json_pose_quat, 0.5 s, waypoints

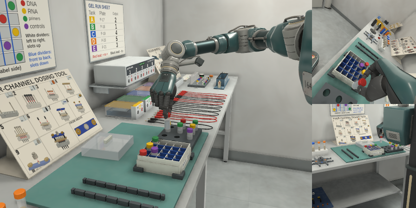R 439 -265 149, 1 1 -100, 29 96 1, 7, tips 15 31 124, 15 63 125, 7 44 64, -10 41 57, -22 41 51. Camera 420 603 439, 6 -96 -28, -100 -6 -2
{"arm": {"position": [0.439, -0.265, 0.149], "rotation": [0.004, 0.147, 0.989, 0.004], "gripper": 0.007, "thumb": [0.015, 0.031, 0.124], "index": [0.015, 0.063, 0.125], "middle": [0.007, 0.044, 0.064], "ring": [-0.010, 0.041, 0.057], "little": [-0.022, 0.041, 0.051]}}

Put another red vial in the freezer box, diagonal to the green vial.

{"arm": {"position": [0.463, -0.207, 0.125], "rotation": [0.007, 0.147, 0.989, 0.008], "gripper": 0.000, "thumb": [0.016, 0.041, 0.121], "index": [0.016, 0.054, 0.122], "middle": [0.006, 0.045, 0.063], "ring": [-0.010, 0.044, 0.055], "little": [-0.022, 0.042, 0.051]}}
